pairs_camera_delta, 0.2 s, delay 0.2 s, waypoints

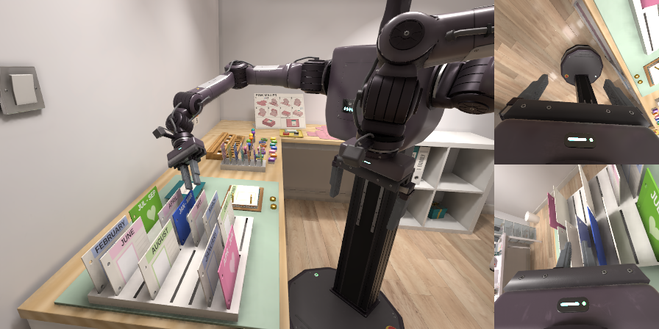R -152 52 700, 29 86 -43, -81 46 36, 20. L 221 79 484, 3 86 52, -61 -39 69, 110. Base. Camera 465, 3 -93 -36

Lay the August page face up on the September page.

R: position x=-37 y=+53 z=-113 rotation rx=-1.3 ry=-11.1 rz=+20.0 | L: position x=+0 y=+0 z=+0 rotation rx=+0.1 ry=+0.0 rz=+0.1 | base forward=+0 left=+0 turn_left=+0.0
